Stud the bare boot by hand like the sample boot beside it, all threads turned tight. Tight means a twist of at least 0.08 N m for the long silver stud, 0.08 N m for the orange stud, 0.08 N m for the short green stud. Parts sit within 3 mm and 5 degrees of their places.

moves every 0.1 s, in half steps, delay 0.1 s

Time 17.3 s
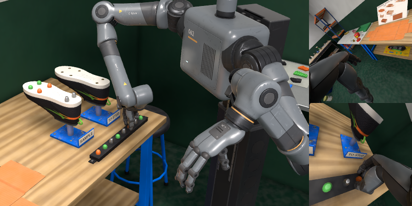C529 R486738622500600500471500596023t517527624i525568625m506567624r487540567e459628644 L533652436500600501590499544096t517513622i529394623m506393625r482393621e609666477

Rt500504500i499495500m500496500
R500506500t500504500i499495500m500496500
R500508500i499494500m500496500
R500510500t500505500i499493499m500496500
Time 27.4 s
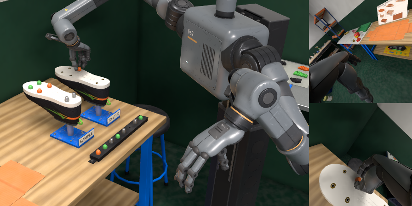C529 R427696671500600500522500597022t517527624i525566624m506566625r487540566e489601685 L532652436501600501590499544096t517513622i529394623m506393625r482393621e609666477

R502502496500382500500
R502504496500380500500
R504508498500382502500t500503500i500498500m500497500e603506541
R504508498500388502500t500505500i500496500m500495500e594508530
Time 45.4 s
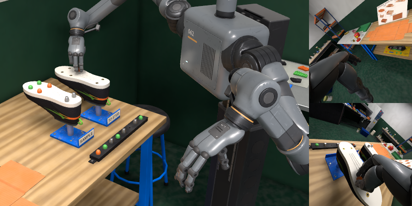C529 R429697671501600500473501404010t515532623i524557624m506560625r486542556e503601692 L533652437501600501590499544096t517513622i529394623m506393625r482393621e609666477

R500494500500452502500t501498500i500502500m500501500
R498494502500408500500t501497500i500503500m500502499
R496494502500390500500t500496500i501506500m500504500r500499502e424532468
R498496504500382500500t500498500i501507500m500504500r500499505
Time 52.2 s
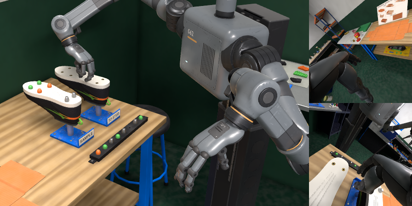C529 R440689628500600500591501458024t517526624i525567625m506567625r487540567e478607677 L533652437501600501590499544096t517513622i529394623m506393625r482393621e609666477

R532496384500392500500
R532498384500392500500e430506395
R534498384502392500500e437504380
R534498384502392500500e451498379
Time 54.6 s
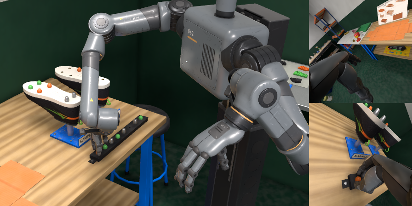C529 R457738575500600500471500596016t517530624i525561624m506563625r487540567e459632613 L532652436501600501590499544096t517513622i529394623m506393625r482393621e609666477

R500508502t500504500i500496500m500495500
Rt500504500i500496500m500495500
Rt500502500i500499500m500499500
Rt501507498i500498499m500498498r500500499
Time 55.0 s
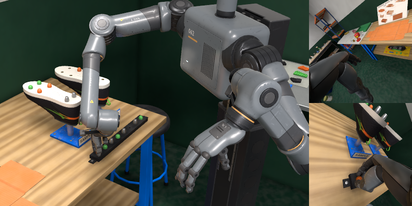C529 R457738575500600500471500596011t517531624i524558625m506559625r487540567e459632613 L533652436500600501590499544096t517513622i529394623m506393625r482393621e609666477

Rt501512496i500496498m500496497r500500497
Rt502513496i500495498m500494497
Rt502513496i500494498r500500497
Rm500494498r500500497
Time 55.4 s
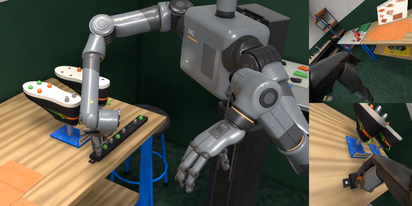C529 R457739574500600499471501596009t517533623i524558624m506559624r487540564e459632613 L533652436500600501590499544096t517513622i529394623m506393625r482393621e609666477

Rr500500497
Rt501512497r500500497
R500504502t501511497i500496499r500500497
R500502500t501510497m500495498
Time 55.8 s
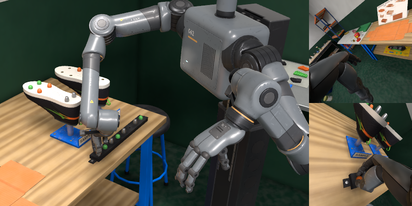C529 R457739574500600499471501596009t517533623i524558624m506559624r487540560e459632613 L533652436500600501590499544096t517513622i529394623m506393625r482393621e609666477

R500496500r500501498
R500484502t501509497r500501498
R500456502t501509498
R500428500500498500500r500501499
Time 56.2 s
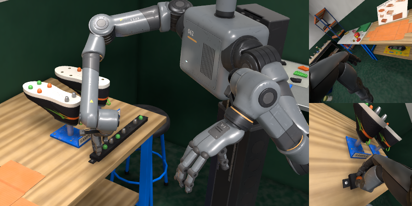C529 R457734575500600500471500596000t517539622i524555624m506556623r487541557e458630614 L532652436501600501590499544096t517513622i529394623m506393625r482393621e609666477

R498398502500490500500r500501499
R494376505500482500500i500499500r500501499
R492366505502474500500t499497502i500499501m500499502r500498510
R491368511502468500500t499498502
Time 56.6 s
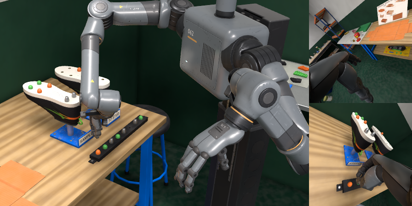C529 R456709575500600499459500591000t517540622i524554624m506554623r487541558e457612622 L532652436501600501590499544096t517513622i529394623m506393625r482393621e609666477

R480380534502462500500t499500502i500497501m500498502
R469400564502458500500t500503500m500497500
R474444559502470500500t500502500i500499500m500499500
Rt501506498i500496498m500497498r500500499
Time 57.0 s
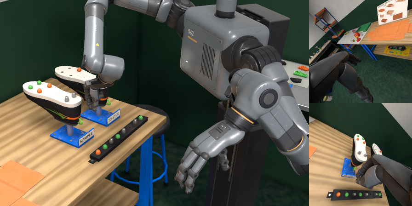C529 R451689585500600500437500578000t517540624i524553625m506552624r487540567e461597640 L533652437500600501590499544096t517513622i529394623m506393625r482393621e609666477

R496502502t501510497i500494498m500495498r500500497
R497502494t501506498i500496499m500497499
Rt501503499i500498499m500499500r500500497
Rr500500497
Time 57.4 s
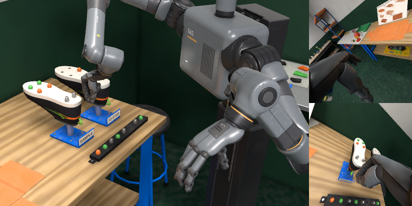C529 R451689585500600500436500577000t516541623i524552625m506550624r487540564e461597641 L532652436501600501590499544096t517513622i529394623m506393625r482393621e609666477

hold
R500504502r500501498
R505520491500504500500t500499500i500501500m500504500r500500501
R512542479500510500500t500491500i501510501m500511501r500500504
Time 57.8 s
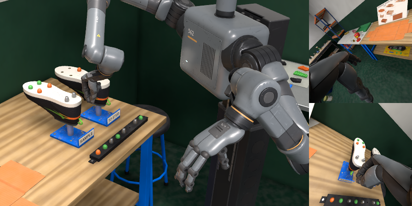C529 R451690585500600500437500577000t517541623i524552624m506551624r487541561e461598639 L533651437501600501590499544096t517513622i529394623m506393625r482393621e609666477

R519568468498522500500t500486500i501514501m500512500r500500505
R522588463498536500500i501512500m500512500r500500504
R522602465500546498500
R519608470500548498500
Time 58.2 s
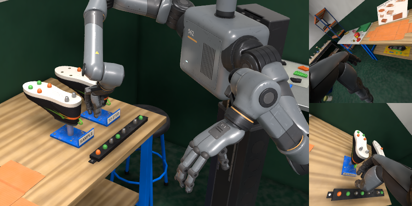C529 R456708578500600500458500591021t517528623i525566625m506565624r487540566e457612625 L533652436501600501590499544096t517513622i529394623m506393625r482393621e609666477

R512598481498530500500
R505578493498512502500
R500542502
R500512502
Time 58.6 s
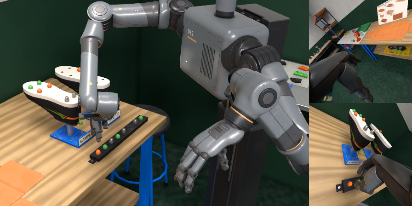C529 R457725575500600500472500596023t517527623i525567625m506567624r487540567e457624618 L532652436501600501590499544096t517513622i529394623m506393625r482393621e609666477

hold
hold
hold
hold
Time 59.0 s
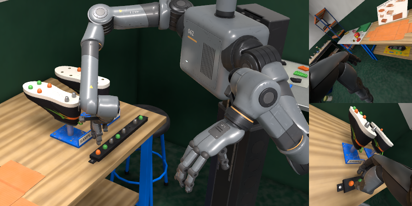C529 R457725575500600500472500596023t517527623i525567625m506567624r487540567e457624618 L533652436501600501590499544096t517513622i529394623m506393625r482393621e609666477

R500526500
R500552500
R500558500
R500550498t500502500i500497500m500498500
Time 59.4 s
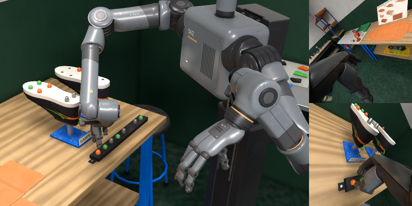C529 R457733575500600500471500596023t517527623i525567625m506567624r487540567e458630616 L533652436501600501590499544096t517513622i529394623m506393625r482393621e609666477

R500538500t500504501i500495500m500496501
R500524500i499495500
R500512502t500505500i499494500m500495500
R500510502t500506500i499494500m500494500
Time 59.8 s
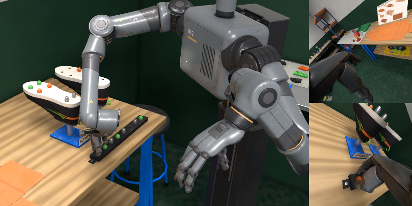C529 R457738575499600500471500596016t516530624i525562625m506563625r487540567e459633614 L533652436500600501590499544096t517513622i529394623m506393625r482393621e609666477

Ri499494500m500494500
Rt500501500m500499500
Rt501506498i500497499m500498499r500500499
Rt501511496i500496497m500496497r500500497
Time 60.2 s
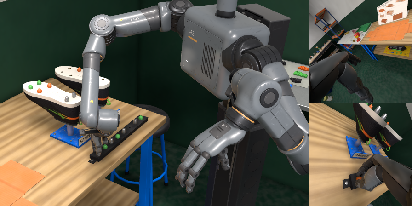C529 R457738575499600499471501596011t516531624i524558625m506559625r487540567e459633614 L533652436500600501590499544096t517513622i529394623m506393625r482393621e609666477

Rt502516495i500494497m500494497
Rr500500497
Rr500500497
Rr500500497
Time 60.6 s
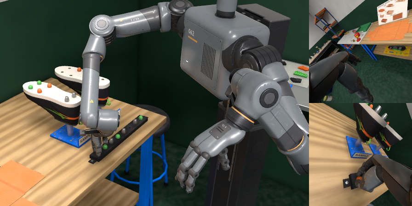C529 R457739574499600499471501596009t517532623i524557624m506559624r487540563e459633614 L533652436500600501590499544096t517513622i529394623m506393625r482393621e609666477

hold
R500506504t501513496m500495498r500500497
R500502502t501512497i500496499m500496498
R500496502t501511497r500501497
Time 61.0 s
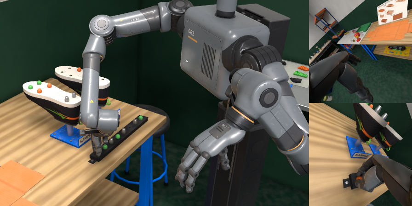C529 R457739574499600499471501596009t517533623i524557624m506559624r487540560e459633614 L533652436500600501590499544096t517513622i529394623m506393625r482393621e609666477

R500484502
R500456502t501510497
R500426500500498500500r500501499
R498396502500490500500
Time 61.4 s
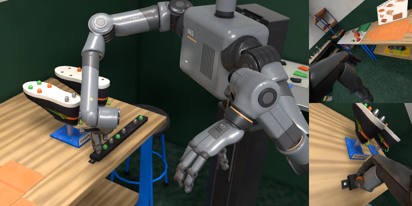C529 R457732575499600500471500596009t517533623i524558625m506559624r487541557e458627617 L532652436501600501590499544096t517513622i529394623m506393625r482393621e609666477

R494376505500482500500
R492366505502474500500
R489370511502468500500e507406548
R480380534502462500500e516408573
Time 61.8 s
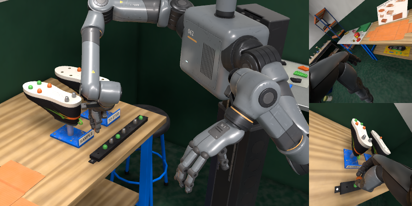C529 R456706576499600499457500590009t517533623i524558625m506559624r487542557e457608626 L532652436501600501590499544096t517513622i529394623m506393625r482393621e609666477

R469402564502458500500e527420602
R458442595502460500500e538444627
R452478616502462500500r500501500e549472640
R447496624500464500500e568486646
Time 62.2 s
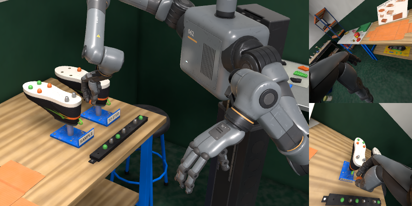C529 R447688594500600500429500571009t517533623i524557625m506559624r486542557e465595652 L533652436500600501590499544096t517513622i529394623m506393625r482393621e609666477

R447500628500464500500
R449500626502464500500
R449498626502466500500
R449498626502466500500
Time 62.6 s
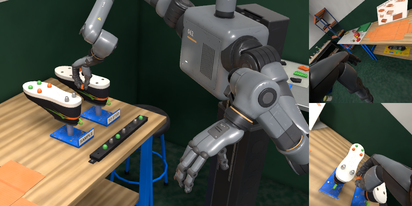C529 R437688618501600499415501552009t517533623i524557625m506559624r486543557e487597682 L532652437501600501590499544096t517513622i529394623m506393625r482393621e609666477

R447500628502464502500
R449502626500466502500
R451504622500470500500
R458504601500478500500e552512519
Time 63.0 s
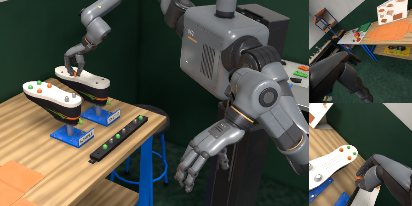C529 R426688645501600499404501529009t517533623i524557625m506559624r486543557e510602695 L533652437500600501590499544096t517513622i529394623m506393625r482393621e609666477

R468504576502486502500e527510509
R482502540
R493502513500498500500
hold
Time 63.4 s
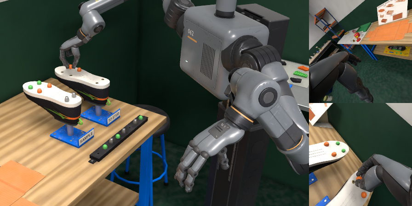C529 R420689659500600500402500520009t517533623i524557625m506559624r486543557e513603696 L532652437501600501590499544096t517513622i529394623m506393625r482393621e609666477

hold
hold
hold
R504512496
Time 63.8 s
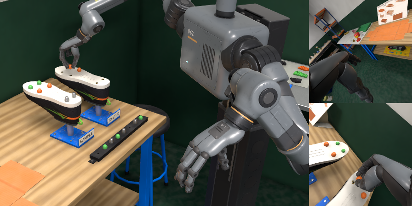C529 R420689658500600500402500520009t517533623i524557625m506559624r486543557e513603696 L533652436501600501590499544096t517513622i529394623m506393625r482393621e609666477

R507524491
R505528493
R502526498
R498518502
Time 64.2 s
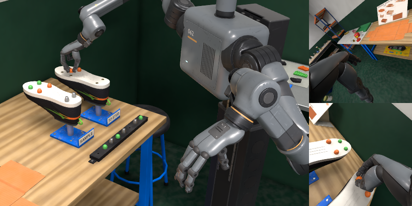C529 R421695657500600500402500520009t517533623i524557625m506559624r486543557e510603695 L533652436501600501590499544096t517513622i529394623m506393625r482393621e609666477

R496510502
R498508504
R498508504
R498508502
